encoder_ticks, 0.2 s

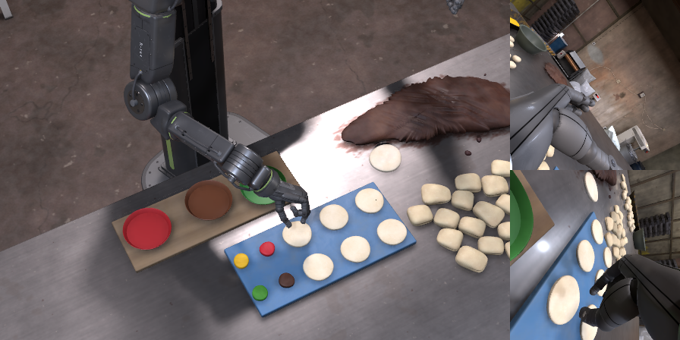R joints 1 20 3 96 43 -56 -76, 517 -288 65, 44 -26 -86, 51 86 0, 11, tips 13 23 104, 13 55 105, 5 37 62, -8 34 55, -18 33 50. L joints 9 28 5 124 70 -44 73, 514 166 424, 25 -96 10, -96 -24 10, 81, tips 13 10 103, 18 -89 104, 3 -89 105, -11 -90 102, -24 -88 86. Torso joints 836. Camera 1119 -1091 1693, -38 43 -82, 75 66 -1
2062,2277,2082,3142,2532,1409,1188,11,13,23,104,13,55,105,5,37,62,-8,34,55,-18,33,50,2149,2370,2100,3460,2847,1545,2878,81,13,10,103,18,-89,104,3,-89,105,-11,-90,102,-24,-88,86,836

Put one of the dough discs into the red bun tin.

2064,2273,2080,3125,2533,1422,1176,14,12,20,104,13,59,105,5,37,63,-8,34,56,-18,33,50,2150,2371,2100,3460,2846,1545,2879,81,13,10,103,18,-89,104,3,-89,105,-11,-90,102,-24,-88,86,836
